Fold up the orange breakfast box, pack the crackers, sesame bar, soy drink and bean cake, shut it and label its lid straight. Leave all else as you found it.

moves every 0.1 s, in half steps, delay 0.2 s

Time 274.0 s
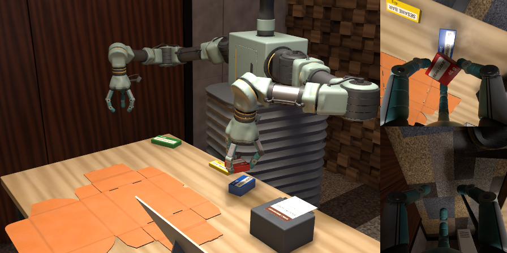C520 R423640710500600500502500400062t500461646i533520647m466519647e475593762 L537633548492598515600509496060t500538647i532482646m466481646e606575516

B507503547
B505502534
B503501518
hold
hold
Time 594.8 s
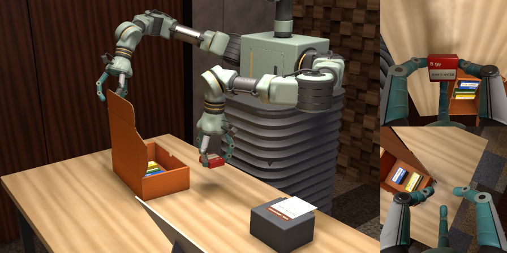C520 R432603621476587456448526581044t500470647i526515646m474515647e464549715 L512632557494600500457498410054t500537646i535480646m476486646e578570518

L364494543498508493500
L364496543499508494500
L364500543500510497500
L371502541501510498500
L408502529
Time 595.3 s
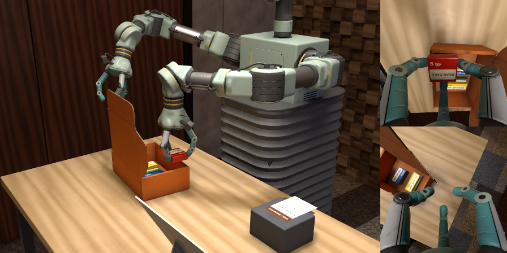C520 R432603621476587456448527581044t500470647i526515646m474515647e464549715 L485631566500600499453500412054t500537646i535480646m476486646e551569534

L450502519500506503500
hold
L498498499
hold
hold
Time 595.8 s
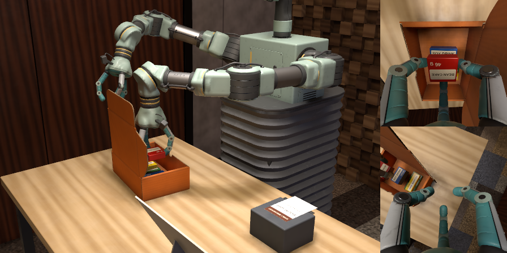C520 R432604621476587456448527581044t500470647i526515646m474515647e464549715 L470632570501600500449500414054t500537646i535480646m476486646e538572549

L502526501i490510497m507504497
R502498501 L503554502
L505574504
L504574501
L504564501
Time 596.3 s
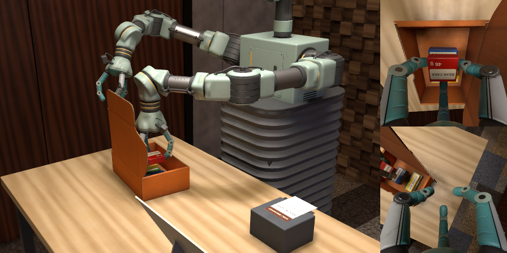C520 R432603621476587456448527581044t500470647i526515646m474515647e464549715 L470636570500600500449500414054t500537646i536480646m477486646e538574549

L504548501t500493498i492506498m505503498
L503530500t500498500i497502500m502501500
L503514500500500500500t500501500i501500500m499500500
Lt500502500i502499500m498499500
Lt500503500i503499500m497498500
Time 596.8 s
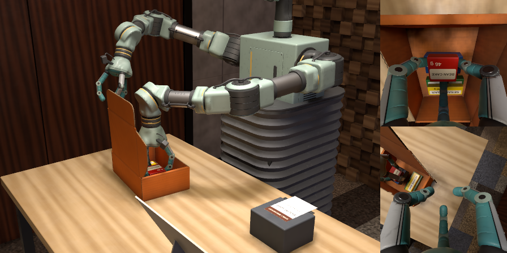C520 R432604621476587456448527581044t500470647i526515646m474515647e464549715 L470647570500600500449500414055t500538647i536480646m476486646e538582550

Lt500504500i503498500m496498500
Lt500506500i505497500m487493500
Lt500504500i503498500m488493500
Li500499500
Li497501500
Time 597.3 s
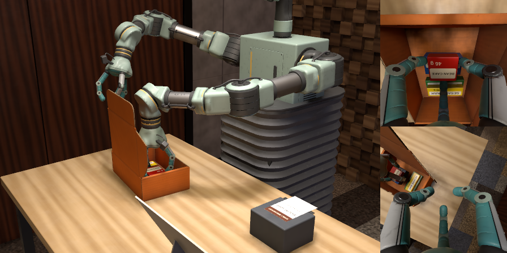C520 R432603621476587456448527581044t500470647i526515646m474515647e464549715 L470648570500600500449500414069t500544647i541477646m468482646e537583550

hold
Li498501500
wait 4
L506496499
hold
hold
hold
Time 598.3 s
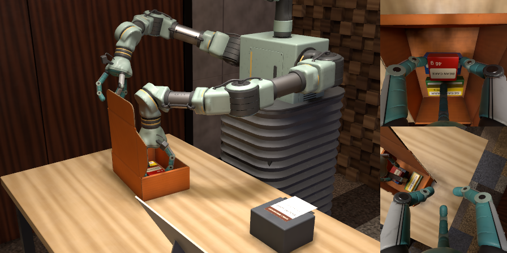C520 R432604621476587456448527581044t500470647i526515646m474515647e464549715 L470648570500600500449500414073t500545647i539478646m462478646e538583550

L506466499
L506434499
L503406500e496438499
L503402500
L503424500
